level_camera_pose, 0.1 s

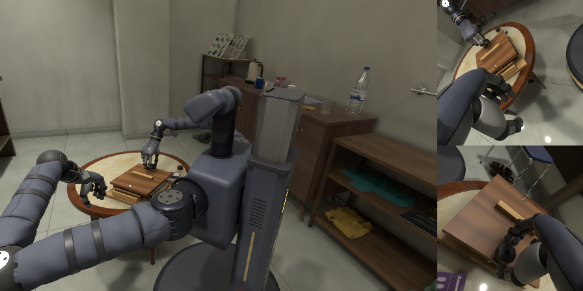R -298 648 1121, 0 100 0, -34 0 -94, 42, tips 15 18 124, 24 75 125, 6 76 125, -10 40 66, -22 39 60. L -388 553 687, 0 100 0, -36 0 -93, 36, tips 15 -21 124, 21 -72 126, 4 -72 126, -12 -73 122, -28 -75 109. Base. Camera 1199, 4 41 91, 100 -9 0
R426662530500600500466500406042t500500500i500500500m500500500r500500500l500500500 L403638422500600500464500407036t500500500i500500500m500500500r500500500l500500500 B500500500

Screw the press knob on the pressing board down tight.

R426662530500600500513500401043t500501500l500500499 Li500499500r500501500
